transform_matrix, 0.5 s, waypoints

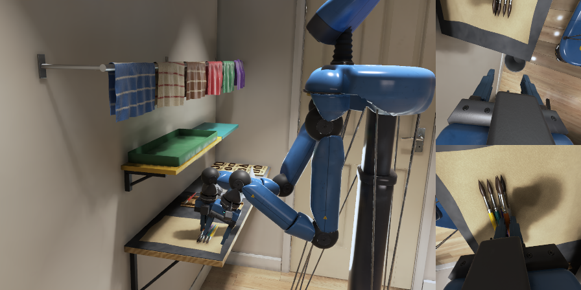R 510 25 788, 9 0 -100, 100 -2 9, 10. L 417 230 863, 37 0 -93, -93 0 -37, 59. Base. Camera 106 1441 1468, 24 -95 -22, -97 -25 2
right matrix: 0.023 0.996 0.089 0.510 1.000 -0.023 -0.002 0.025 0.000 0.089 -0.996 0.788; gripper: 0.010
left matrix: 0.000 -0.927 0.374 0.417 -1.000 0.000 0.002 0.230 -0.002 -0.374 -0.927 0.863; gripper: 0.059
base: 0.000 0.000 0.000

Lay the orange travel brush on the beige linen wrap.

right matrix: 0.023 0.996 0.090 0.511 1.000 -0.023 -0.001 0.025 0.001 0.090 -0.996 0.788; gripper: 0.026
